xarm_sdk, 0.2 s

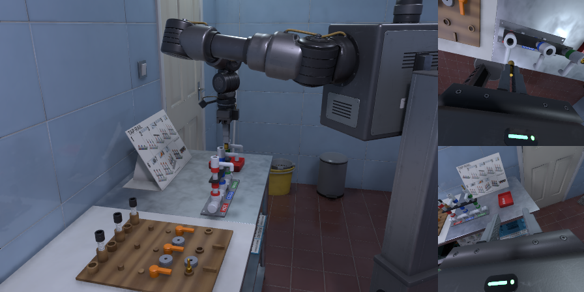R 605 -215 294, 66 67 -35, 71 -70 0, 48. L 469 320 287, -1 0 -100, 82 -57 -1, 6. Camera -646 788 682, 88 -35 -33, -37 -93 -1
right.set_servo_cartesian([604.7, -215.0, 294.4, 179.4, -69.8, 45.9])
right.set_gripper_position(369)
left.set_servo_cartesian([468.6, 319.8, 286.9, -179.7, 0.4, 55.4])
left.set_gripper_position(49)

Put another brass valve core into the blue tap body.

right.set_servo_cartesian([604.6, -214.8, 293.9, 179.5, -69.8, 45.9])
left.set_servo_cartesian([526.4, 307.2, 278.7, -180.1, 0.1, 55.4])
left.set_gripper_position(3)
